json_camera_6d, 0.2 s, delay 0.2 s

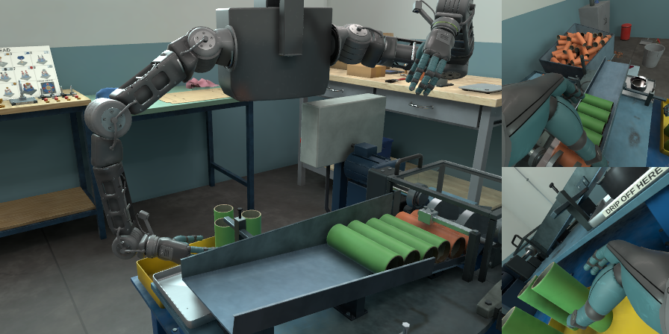R -125 225 1244, 80 -1 60, 58 28 -77, 79, tips 15 -1 124, 21 94 126, 4 94 125, -12 94 121. L 396 -208 1061, -38 83 42, 21 -36 91, 96, tips 15 12 123, 21 -106 124, 4 -106 125, -13 -107 122. Base. Camera 739, -1 -94 -33
{"right": {"position": [-0.125, 0.225, 1.244], "rotation": [0.157, -0.961, -0.228, 0.575, 0.277, -0.770], "gripper": 0.079, "thumb": [0.015, -0.001, 0.124], "index": [0.021, 0.094, 0.126], "middle": [0.004, 0.094, 0.125], "ring": [-0.012, 0.094, 0.121]}, "left": {"position": [0.396, -0.208, 1.061], "rotation": [-0.902, -0.430, 0.040, 0.213, -0.363, 0.907], "gripper": 0.096, "thumb": [0.015, 0.012, 0.123], "index": [0.021, -0.106, 0.124], "middle": [0.004, -0.106, 0.125], "ring": [-0.013, -0.107, 0.122]}, "base": [0.000, 0.000, 0.000]}

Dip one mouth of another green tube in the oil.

{"right": {"position": [-0.083, 0.237, 1.269], "rotation": [0.157, -0.962, -0.224, 0.582, 0.274, -0.766], "gripper": 0.068, "thumb": [0.015, 0.006, 0.124], "index": [0.021, 0.089, 0.125], "middle": [0.004, 0.090, 0.125], "ring": [-0.012, 0.090, 0.121]}, "left": {"position": [0.396, -0.208, 1.061], "rotation": [-0.902, -0.430, 0.040, 0.214, -0.363, 0.907], "gripper": 0.096, "thumb": [0.015, 0.012, 0.123], "index": [0.021, -0.106, 0.124], "middle": [0.004, -0.106, 0.125], "ring": [-0.013, -0.107, 0.122]}, "base": [0.000, 0.000, 0.000]}
